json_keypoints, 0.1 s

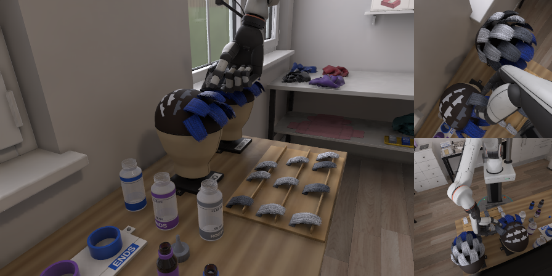R 730 -58 258, -4 82 -57, 31 -53 -79, 17, tips 21 40 176, 21 94 177, 9 64 89, -14 61 79, -31 60 72. Base. Camera 189 511 449, 66 -64 -39, -71 -70 -4
{"arm": {"points": [735.0, -157.1, 326.0, 724.0, -48.5, 272.7, 735.5, -68.4, 243.1], "thumb": [20.9, 40.0, 176.0], "index": [21.1, 93.7, 177.5], "middle": [9.4, 63.8, 89.3], "ring": [-14.0, 61.1, 79.2], "little": [-31.2, 59.7, 72.3]}, "base": [0.0, 0.0, 0.000]}

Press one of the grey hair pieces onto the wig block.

{"arm": {"points": [738.2, -153.7, 324.9, 729.4, -49.1, 265.6, 736.3, -61.0, 247.9], "thumb": [22.4, 51.5, 173.9], "index": [22.9, 82.2, 174.9], "middle": [9.4, 63.2, 89.7], "ring": [-14.3, 60.7, 79.2], "little": [-30.7, 59.7, 72.5]}}
